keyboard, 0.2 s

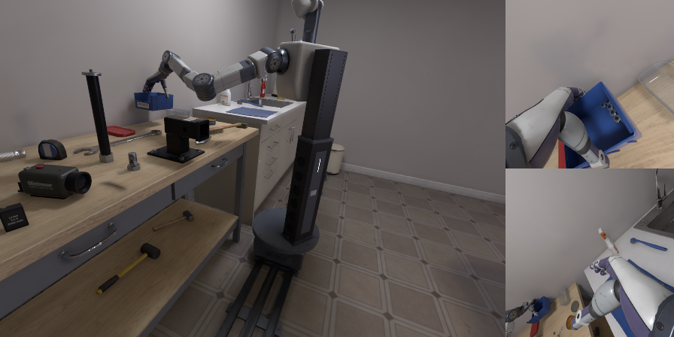R 106 -97 1791, -79 34 -52, -47 21 86, 96, tips 15 -12 123, 21 106 124, 4 106 125, -13 107 122, -28 104 102. L -528 185 1384, -4 100 -8, 94 1 -34, 96, tips 15 20 119, 21 -112 120, 4 -110 123, -13 -111 120, -28 -104 102. Base. Camera 1229, 3 39 92, 100 -8 0

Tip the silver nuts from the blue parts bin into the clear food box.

L> d2 r1 w5 thumb -1 1 0
